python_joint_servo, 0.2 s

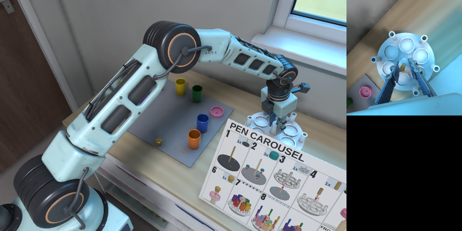R joints 11 57 -22 70 23 42 -8, 664 -286 115, 23 -14 -96, -49 -87 1, 29. Torso joints 339. Base. Camera -7 -331 822, 53 40 -74, 57 -82 -4
arm.servo_j([0.195, 0.986, -0.386, 1.218, 0.409, 0.738, -0.138])
arm.gripper.move(0.029)
torso.move(0.339)
base.move(0.000, 0.000, 0.000)

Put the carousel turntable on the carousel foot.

arm.servo_j([0.199, 1.017, -0.375, 1.224, 0.421, 0.702, -0.146])
arm.gripper.move(0.023)
torso.move(0.340)
